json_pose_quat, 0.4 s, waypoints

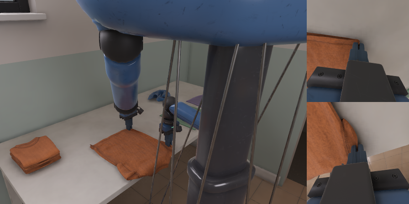R 370 -89 824, 0 -1 -100, 24 -97 1, 4. L 606 54 818, 1 -3 -100, 42 -91 3, 2. Base. Camera -505 365 1484, 85 -35 -40, -38 -93 2
{"right": {"position": [0.370, -0.089, 0.824], "rotation": [0.004, 0.993, 0.121, -0.001], "gripper": 0.004}, "left": {"position": [0.606, 0.054, 0.818], "rotation": [0.014, 0.977, 0.213, 0.003], "gripper": 0.002}, "base": [0.000, 0.000, 0.000]}

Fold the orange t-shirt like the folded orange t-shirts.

{"right": {"position": [0.362, -0.080, 0.844], "rotation": [0.022, 0.990, 0.137, 0.001], "gripper": 0.000}, "left": {"position": [0.600, 0.063, 0.832], "rotation": [0.045, 0.975, 0.217, 0.010], "gripper": 0.000}}
